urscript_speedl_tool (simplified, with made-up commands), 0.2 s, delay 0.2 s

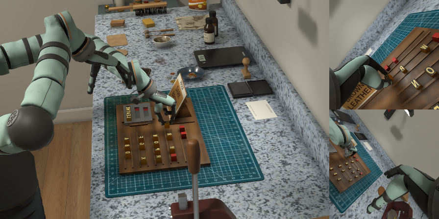R -181 626 1247, 0 100 0, 96 0 27, 81, tips 13 -10 103, 18 89 104, 3 90 105. L -50 894 1511, -1 100 0, -99 -1 -11, 4, tips 13 -27 104, 13 -50 106, 6 -36 58. Base. Camera 952, -3 49 87, 100 6 0

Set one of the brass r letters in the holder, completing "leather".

right: speedl(in_tool([0.000, 0.000, 0.000, 0.00, 0.00, 0.00]), a=5)
right: rq_move(0)
right: set_thumb([0.000, 0.000, 0.000])
right: set_index([0.000, 0.000, 0.000])
right: set_middle([0.000, 0.000, 0.000])
left: speedl(in_tool([-0.137, 0.127, 0.001, -0.19, 0.00, 0.02]), a=5)
left: rq_move(255)
left: set_thumb([0.000, 0.000, 0.000])
left: set_index([0.000, 0.000, 0.000])
left: set_middle([0.000, 0.000, -0.008])
set_base([0.000, 0.000, 0.00])
